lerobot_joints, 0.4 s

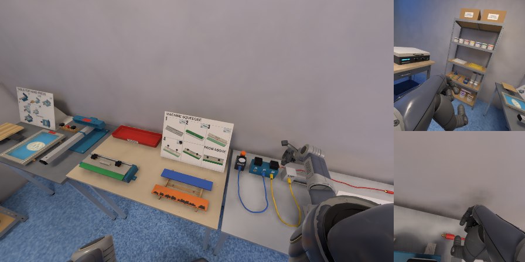R joints 71 47 -45 44 40 -49 7, 475 -638 63, 11 19 -98, 67 -74 -7, 14, tips 17 26 107, 18 67 108, 6 43 75, -10 40 66, -21 39 60. L joints 15 30 85 126 23 -78 7, 237 604 341, 77 31 -56, 20 -95 -25, 15, tips 17 -26 106, 17 -68 107, 6 -44 74, -10 -40 66, -21 -39 59. Torso joints 729. Base. Camera 110 -18 752, 72 -19 -66, -25 -97 0
{"right_j1.pos": 71.0, "right_j2.pos": 47.3, "right_j3.pos": -44.5, "right_j4.pos": 43.8, "right_j5.pos": 39.7, "right_j6.pos": -48.9, "right_j7.pos": 6.8, "right_grip.pos": 15, "right_thumb_x.pos": 16.9, "right_thumb_y.pos": 26.0, "right_thumb_z.pos": 106.7, "right_index_x.pos": 17.6, "right_index_y.pos": 67.4, "right_index_z.pos": 107.6, "right_middle_x.pos": 6.3, "right_middle_y.pos": 43.4, "right_middle_z.pos": 74.7, "right_ring_x.pos": -9.8, "right_ring_y.pos": 39.8, "right_ring_z.pos": 66.2, "right_little_x.pos": -20.9, "right_little_y.pos": 39.4, "right_little_z.pos": 59.7, "left_j1.pos": 15.1, "left_j2.pos": 29.7, "left_j3.pos": 84.8, "left_j4.pos": 125.9, "left_j5.pos": 23.2, "left_j6.pos": -77.6, "left_j7.pos": 6.7, "left_grip.pos": 15, "left_thumb_x.pos": 16.9, "left_thumb_y.pos": -26.0, "left_thumb_z.pos": 106.1, "left_index_x.pos": 17.3, "left_index_y.pos": -67.7, "left_index_z.pos": 107.3, "left_middle_x.pos": 6.4, "left_middle_y.pos": -43.7, "left_middle_z.pos": 74.0, "left_ring_x.pos": -9.5, "left_ring_y.pos": -40.2, "left_ring_z.pos": 65.8, "left_little_x.pos": -21.0, "left_little_y.pos": -39.1, "left_little_z.pos": 59.3, "t1.pos": 728.7, "forward.pos": 0.0, "left.pos": 0.0, "turn_left.pos": 0.0}

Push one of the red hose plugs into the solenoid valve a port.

{"right_j1.pos": 70.3, "right_j2.pos": 47.9, "right_j3.pos": -44.3, "right_j4.pos": 42.3, "right_j5.pos": 40.2, "right_j6.pos": -48.2, "right_j7.pos": 6.3, "right_grip.pos": 15, "right_thumb_x.pos": 17.6, "right_thumb_y.pos": 25.6, "right_thumb_z.pos": 105.9, "right_index_x.pos": 17.6, "right_index_y.pos": 67.5, "right_index_z.pos": 107.7, "right_middle_x.pos": 6.3, "right_middle_y.pos": 43.5, "right_middle_z.pos": 74.8, "right_ring_x.pos": -10.0, "right_ring_y.pos": 40.0, "right_ring_z.pos": 65.6, "right_little_x.pos": -20.6, "right_little_y.pos": 39.4, "right_little_z.pos": 59.8, "left_j1.pos": 15.0, "left_j2.pos": 29.7, "left_j3.pos": 84.8, "left_j4.pos": 125.9, "left_j5.pos": 23.2, "left_j6.pos": -77.6, "left_j7.pos": 6.7, "left_grip.pos": 15, "left_thumb_x.pos": 16.9, "left_thumb_y.pos": -26.0, "left_thumb_z.pos": 106.1, "left_index_x.pos": 17.2, "left_index_y.pos": -67.1, "left_index_z.pos": 106.8, "left_middle_x.pos": 6.4, "left_middle_y.pos": -43.9, "left_middle_z.pos": 73.4, "left_ring_x.pos": -9.5, "left_ring_y.pos": -40.2, "left_ring_z.pos": 65.9, "left_little_x.pos": -21.6, "left_little_y.pos": -39.0, "left_little_z.pos": 59.3, "t1.pos": 728.6, "forward.pos": 0.1, "left.pos": -0.1, "turn_left.pos": 0.0}
